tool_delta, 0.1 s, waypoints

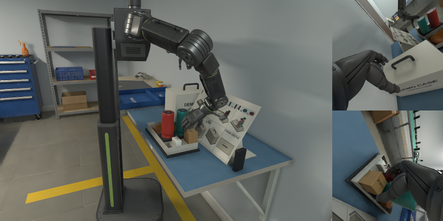R 139 432 901, -8 86 50, -92 13 -38, 63, tips 13 1 104, 17 77 105, 4 77 106, -10 77 102, -23 79 90. L 138 236 1486, 12 98 -16, -60 20 77, 72, tips 13 3 104, 18 -81 105, 3 -81 105, -10 -82 102, -23 -82 89. Base. Camera 1357, 1 36 93, 100 -3 0

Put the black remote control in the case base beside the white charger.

R501500500500500500501t500500500i500501500m499501500r499500500l500500500 L500500500500501500501t500500500i500500500m500500500r500500500l500501500
